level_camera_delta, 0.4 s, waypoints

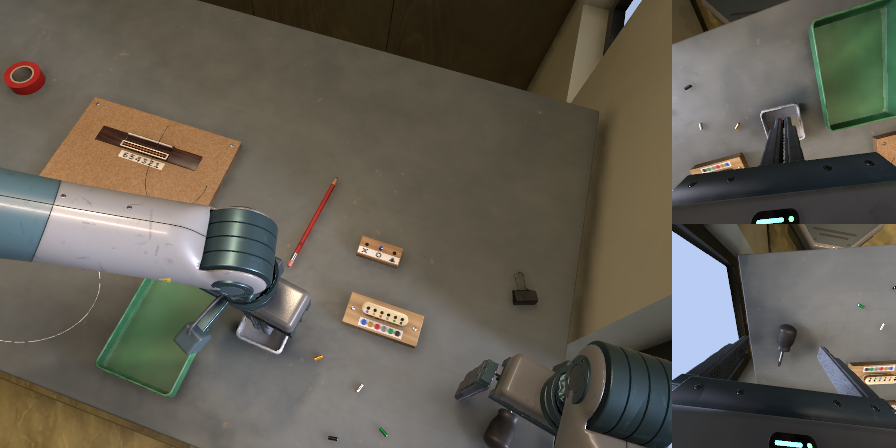R 246 676 51, 0 100 0, -86 0 51, 128. L -81 696 181, 0 100 0, -89 0 46, 4. Camera 716, 3 90 43, 100 -3 0

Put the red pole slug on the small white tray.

R501500500 L500503500501499499501
